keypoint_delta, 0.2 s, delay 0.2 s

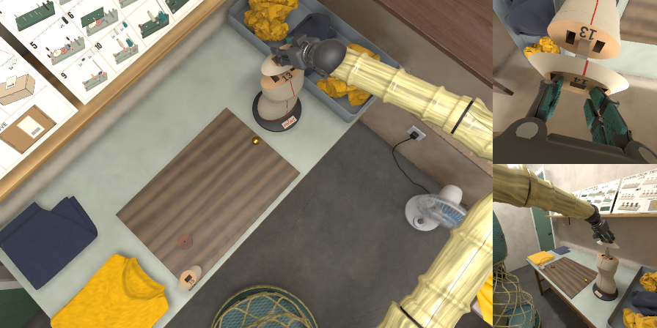R 109 1014 621, -39 74 54, -81 0 -59, 47. Base. Camera 1452, -1 97 26, 100 1 0

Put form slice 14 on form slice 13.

R502505505493499495508499506 B500500500
